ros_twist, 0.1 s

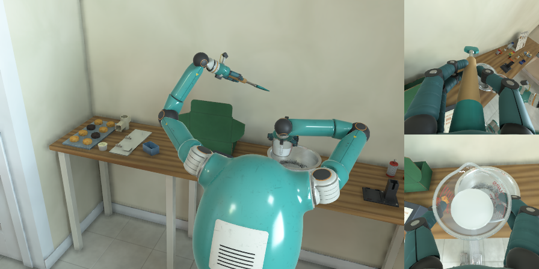R 471 -41 253, 76 2 -65, 4 -100 1, 94, tips 0 -56 146, 12 57 147, -12 54 147. L 548 215 503, 65 -61 -46, -59 -78 22, 11, tips 0 15 145, 12 -14 146, -12 -13 146. Base. Camera -1079 -153 1027, 85 28 -45, 33 -94 3

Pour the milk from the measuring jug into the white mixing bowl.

right_twist: {linear: {x: 0.007, y: 0.004, z: -0.007}, angular: {x: 0.00, y: 0.07, z: 0.00}}
right_gripper: {position: 0.079}
right_thumb: {thumb_x: 0.000, thumb_y: 0.000, thumb_z: 0.000}
right_index: {index_x: 0.000, index_y: 0.000, index_z: 0.000}
right_middle: {middle_x: 0.000, middle_y: 0.000, middle_z: 0.000}
left_twist: {linear: {x: 0.000, y: 0.000, z: 0.000}, angular: {x: 0.00, y: 0.00, z: 0.00}}
left_gripper: {position: 0.000}
left_thumb: {thumb_x: 0.000, thumb_y: 0.000, thumb_z: 0.000}
left_index: {index_x: 0.000, index_y: 0.000, index_z: 0.000}
left_middle: {middle_x: 0.000, middle_y: 0.000, middle_z: 0.000}
cmd_vel: {linear: {x: 0.000, y: 0.000}, angular: {z: 0.00}}
